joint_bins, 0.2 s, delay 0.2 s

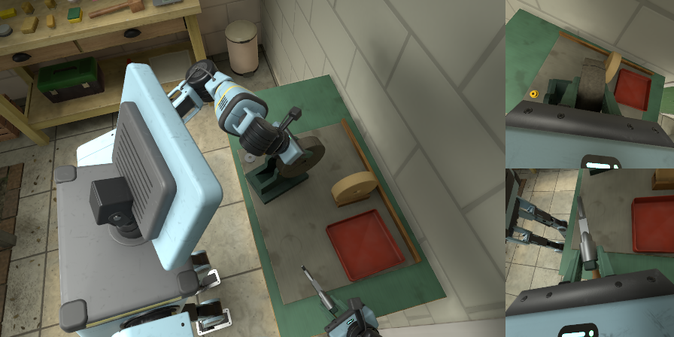R joints 75 60 -41 99 -66 94 -65, 453 -276 1032, -14 65 -75, 98 22 0, 27. L joints 123 30 -79 111 -116 100 83, 544 115 1173, 66 9 -75, 13 -99 0, 36. Torso joints 450. Base. Camera 289 -301 1922, 11 47 -87, 94 -33 -6

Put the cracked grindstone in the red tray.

127 128 128 128 128 128 128 1 124 107 124 102 120 112 114 1 129 128 128 128
